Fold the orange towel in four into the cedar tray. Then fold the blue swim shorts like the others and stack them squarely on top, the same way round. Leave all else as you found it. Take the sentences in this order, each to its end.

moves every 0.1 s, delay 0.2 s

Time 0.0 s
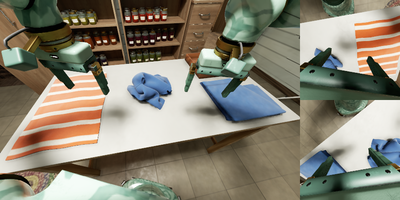C551 R545564309500600500402500520110e605506269 L452557305501600500402501519110e384501279 E512551

hold
E510501
E534502
E567505
E601507
E625509
E635509
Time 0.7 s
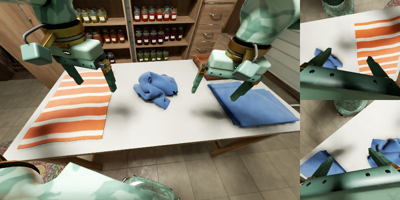C552 R553563304500600500405500530110e609505257 L460557310501600500405501530110e390501292 E518551

E628509
E606507
E571505
hold
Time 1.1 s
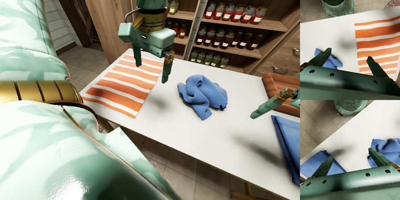C554 R583563267500600500433500574110e607505199 L505556320500600499433501574110e436500340 E549553

hold
hold
hold
hold
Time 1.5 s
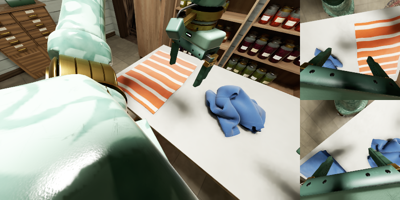C555 R589562247500600500453500588110e596505174 L526556316500600499453501588110e464500352 E563554

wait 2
B500503502
B499509507
R499499501 L499500501 B497518513
B496526520
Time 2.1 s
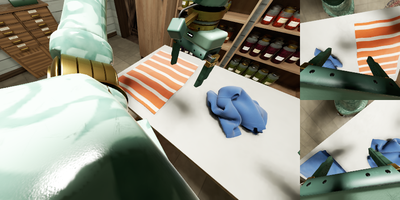C555 R589563246500600500454500589110e595505174 L527556316500600499453501588110e465500352 E563554

B495534526
B494541531
B493547534
B492552538
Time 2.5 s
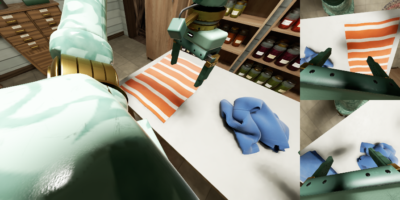C555 R589562246500600500454500589110e596504171 L527556316500600499453501588110e467500351 E563554

B491554541
B490555542
B490556542
B491555541
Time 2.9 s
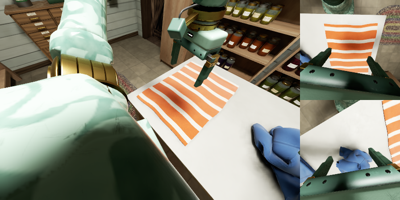C555 R589562246500600500454500589110e596504169 L527556316500600499453501588110e468500350 E563554

B492552539
B493548535
B493542531
B494536527
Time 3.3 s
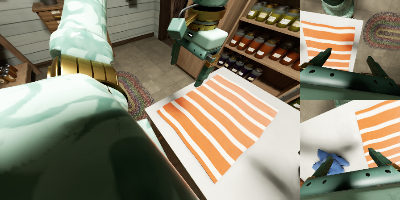C555 R589562246500600500454500589110e596504173 L527556316500600499453501588110e465500352 E563554

B496528521
B498520515
B499511508
hold
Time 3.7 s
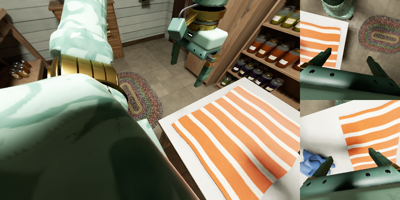C555 R589562246500600500454500589110e596504172 L527556316501600499453501588110e466500351 E563554

hold
hold
hold
hold
